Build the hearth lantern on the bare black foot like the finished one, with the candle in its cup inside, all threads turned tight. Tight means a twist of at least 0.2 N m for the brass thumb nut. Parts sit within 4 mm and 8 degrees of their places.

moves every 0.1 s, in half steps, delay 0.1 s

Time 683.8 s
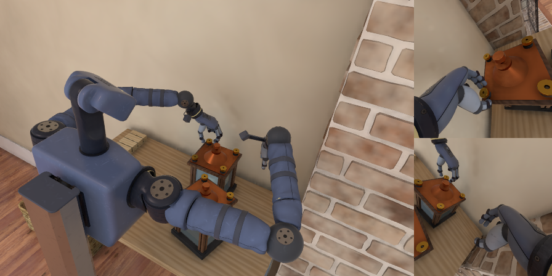C538 R563700480501600505518495598037t515521625i523572625m506573625r490540566l479539559e557677377 L516733547506600499400506505036t515479624i523427625m506428626r490459566l479461560e410684545

L500486500
L500472500
L498460499
Re500502500 L491450496502496501500e490464503
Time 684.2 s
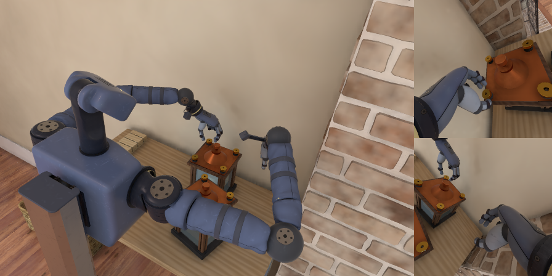C538 R563700480501600505518495598037t515521625i523572625m506573625r490540566l479539559e557677377 L516728547506600499400506505036t515479624i523427625m506428626r490460566l479461560e410683545

L479444492502490501500e478458506
L461440486500482500500e456454510
L445440480498474499500e446448510
L433440476500468500500
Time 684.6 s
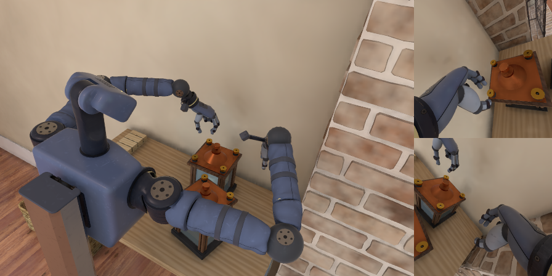C538 R563700480501600505518495598037t515521625i523572625m506573625r490540566l479539559e557677377 L509715544506600500400506492036t515479624i523427625m506428626r490460566l479461560e402671547

L426442473500466500500
L430446473499466502500
L441454476499470502500
L460468483499480502500
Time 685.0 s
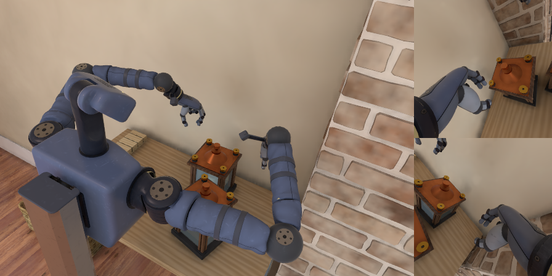C538 R563700480501600505518495598037t515521625i523572625m506573625r490540566l479539559e557677377 L495704539506600502405506470036t515479624i523427625m506428626r490460566l479461560e391663547

L477480491499488502500
L490490497
hold
L500500500500500500500
